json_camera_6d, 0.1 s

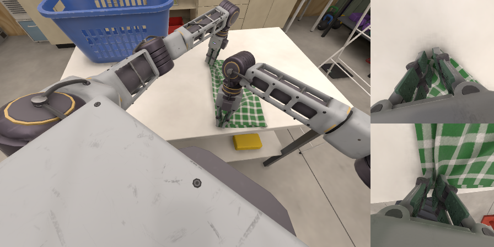R 151 -12 606, -3 68 73, 94 26 -21, 12. L 142 -356 819, -15 46 88, 55 -70 46, 14. Camera 532, 0 -53 -85
{"right": {"position": [0.151, -0.012, 0.606], "rotation": [0.334, -0.680, 0.652, 0.942, 0.264, -0.207], "gripper": 0.012}, "left": {"position": [0.142, -0.356, 0.819], "rotation": [-0.821, -0.552, 0.147, 0.551, -0.698, 0.458], "gripper": 0.014}}

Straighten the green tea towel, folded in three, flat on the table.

{"right": {"position": [0.148, -0.010, 0.606], "rotation": [0.334, -0.680, 0.653, 0.942, 0.264, -0.207], "gripper": 0.022}, "left": {"position": [0.141, -0.358, 0.821], "rotation": [-0.821, -0.553, 0.143, 0.551, -0.701, 0.453], "gripper": 0.021}}
